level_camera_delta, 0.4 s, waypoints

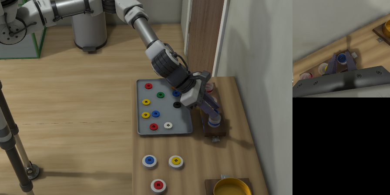R 213 892 816, 70 68 -19, -26 0 -97, 27. Base. Camera 975, 0 72 70, 100 0 0

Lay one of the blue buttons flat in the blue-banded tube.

R505509499500501500495
